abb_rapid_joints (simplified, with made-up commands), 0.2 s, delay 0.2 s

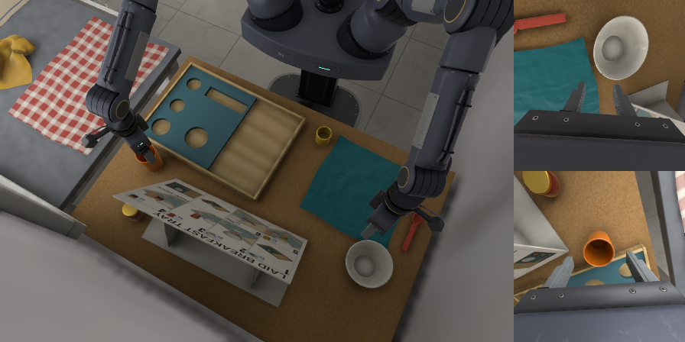R joints 7 55 -6 60 -17 63 23, 615 -313 896, 0 0 -100, -44 -90 0, 87. L joints 7 44 -13 82 1 35 49, 591 323 889, 27 -11 -96, 89 -36 29, 45. Torso joints 538. Base. Camera 879 165 1792, -33 -17 -93, -38 92 -3
T_ROB_R: MoveAbsJ [7.0,54.6,-5.7,59.6,-16.9,63.2,23.2], v10, fine, tool0;
T_ROB_R: g_MoveTo 87.0;
T_ROB_L: MoveAbsJ [7.4,44.0,-13.1,82.3,1.0,35.3,49.2], v10, fine, tool0;
T_ROB_L: g_MoveTo 44.7;
Set_torso [537.9];
Set_base [0.0,0.0,0.0];

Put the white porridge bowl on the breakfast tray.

T_ROB_L: MoveAbsJ [12.0,46.7,-13.7,77.3,3.0,36.0,49.3], v100, fine, tool0;
T_ROB_L: g_MoveTo 60.1;
